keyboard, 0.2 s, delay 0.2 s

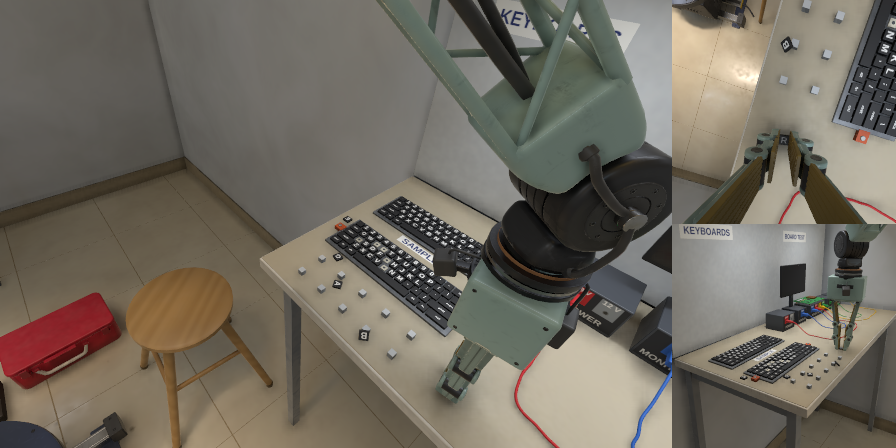R 206 470 228, 0 100 0, 61 0 80, 15. Base. Camera 495, 5 65 76, 100 -8 0

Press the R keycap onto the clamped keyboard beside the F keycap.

> a1 r11 w4 e1 x4
